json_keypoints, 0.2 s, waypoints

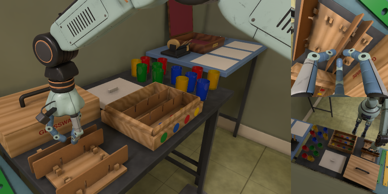R 588 214 91, 0 0 -100, 100 4 0, 21, tips 0 -19 146, 15 10 146, -16 9 146. Base. Camera 90 420 482, 63 -63 -46, -70 -72 3
{"arm": {"points": [587.8, 213.5, 211.3, 567.8, 213.1, 91.3, 608.4, 214.7, 91.4], "thumb": [0.0, -18.6, 146.5], "index": [15.4, 9.8, 146.2], "middle": [-15.7, 9.0, 146.3]}, "base": [0.0, 0.0, 0.000]}

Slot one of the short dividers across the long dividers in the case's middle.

{"arm": {"points": [587.2, 214.8, 199.3, 567.0, 214.3, 79.3, 607.7, 216.0, 79.4], "thumb": [0.0, -19.2, 146.7], "index": [15.5, 9.8, 146.1], "middle": [-16.0, 9.1, 146.4]}}
